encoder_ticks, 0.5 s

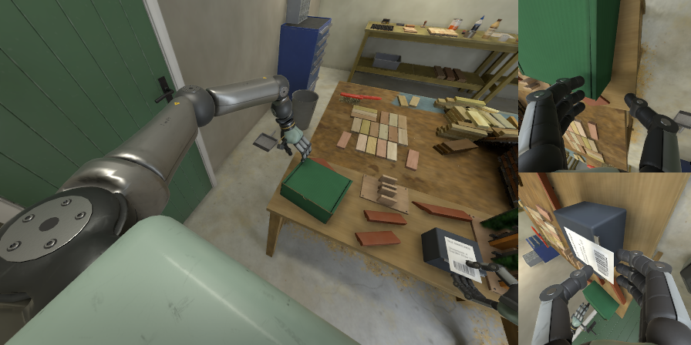R joints 92 94 -125 106 -14 10 -92, 513 -451 85, 63 39 -67, -71 -5 -70, 33, tips 0 -26 145, 23 25 147, 0 25 147, -23 25 147. L joints 85 30 -92 59 -68 16 23, 689 171 119, 10 -39 -92, 16 91 -37, 60, tips 0 40 145, 23 -38 147, 0 -38 147, -23 -38 147. Torso joints 729. Base. Camera 121 37 671, 55 32 -77, 50 -86 0
3098,3121,630,3248,1886,2167,997,33,0,-26,145,23,25,147,0,25,147,-23,25,147,3019,2393,1004,2724,1279,2225,2308,60,0,40,145,23,-38,147,0,-38,147,-23,-38,147,729,0,0,2048

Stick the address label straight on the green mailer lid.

3097,3121,631,3249,1886,2167,997,14,0,-15,145,23,15,147,0,15,147,-23,15,147,3019,2394,1004,2726,1279,2225,2309,96,0,59,145,23,-57,147,0,-57,147,-23,-57,147,729,0,0,2048
